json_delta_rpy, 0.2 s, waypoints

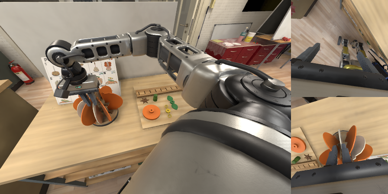R 458 -112 190, 0 0 -100, 57 82 0, 14. L 280 250 302, 0 0 -100, 0 -100 0, 110. Base. Head -48 45. Camera 95 -60 508, 47 -52 -71, -74 -67 0

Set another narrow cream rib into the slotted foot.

{"right": {"position": {"x": -31.7, "y": -8.7, "z": 17.9}, "rotation": {"roll": 0.5, "pitch": 0.0, "yaw": 0.0}}, "left": {"position": {"x": -0.4, "y": -0.2, "z": 0.2}}, "head": {"pan": 0.7, "tilt": -0.2}}
